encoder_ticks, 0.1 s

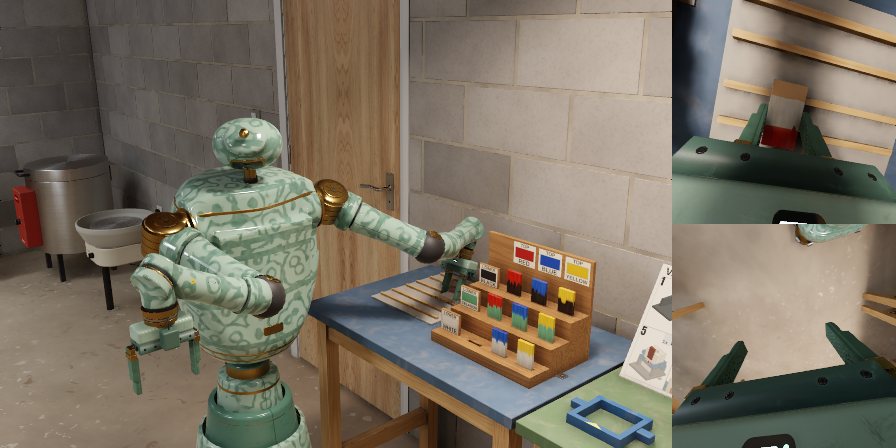R joints 79 -23 61 116 30 158 25, 407 -399 995, 0 0 -100, 0 100 0, 110. L joints 62 40 108 69 -20 -136 26, 156 657 806, 0 -38 -92, -100 1 0, 44. Torso joints 290. Base. Camera 1594 -861 1663, -77 57 -29, 60 80 -3
2947,1782,2740,3373,2392,3841,2336,110,2759,2505,3281,2828,1820,496,2341,44,290,0,0,2048

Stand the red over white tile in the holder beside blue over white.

2947,1783,2741,3373,2393,3841,2336,110,2788,2503,3260,2856,1811,475,2339,35,290,0,0,2048
